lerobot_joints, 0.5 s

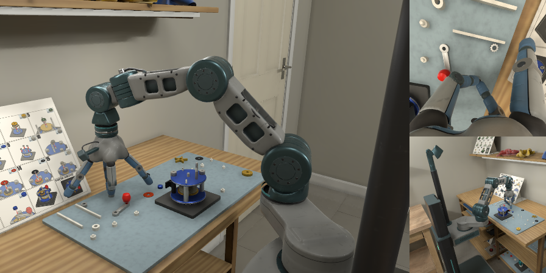R joints 40 -61 38 72 1 69 52, 629 55 38, 0 0 -100, 85 -53 0, 0, tips 0 -9 156, 112 0 148, 0 8 156, -110 0 149. Torso joints 522. Base. Camera -105 641 507, 55 -77 -32, -81 -58 2
{"j1.pos": 40.5, "j2.pos": -60.9, "j3.pos": 38.4, "j4.pos": 72.3, "j5.pos": 0.7, "j6.pos": 69.4, "j7.pos": 52.1, "grip.pos": 0, "thumb_x.pos": 0.0, "thumb_y.pos": -8.9, "thumb_z.pos": 155.9, "index_x.pos": 112.1, "index_y.pos": 0.0, "index_z.pos": 148.1, "middle_x.pos": 0.0, "middle_y.pos": 8.5, "middle_z.pos": 155.7, "ring_x.pos": -109.6, "ring_y.pos": 0.0, "ring_z.pos": 149.3, "t1.pos": 522.1, "forward.pos": 0.0, "left.pos": 0.0, "turn_left.pos": 0.0}

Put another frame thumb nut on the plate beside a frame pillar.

{"j1.pos": 42.2, "j2.pos": -62.7, "j3.pos": 33.0, "j4.pos": 74.3, "j5.pos": 0.2, "j6.pos": 72.5, "j7.pos": 45.2, "grip.pos": 0, "thumb_x.pos": 0.0, "thumb_y.pos": 1.6, "thumb_z.pos": 149.9, "index_x.pos": 108.6, "index_y.pos": 0.0, "index_z.pos": 150.7, "middle_x.pos": 0.0, "middle_y.pos": -8.0, "middle_z.pos": 145.3, "ring_x.pos": -103.3, "ring_y.pos": 0.0, "ring_z.pos": 153.2, "t1.pos": 522.2, "forward.pos": 0.0, "left.pos": 0.0, "turn_left.pos": 0.0}
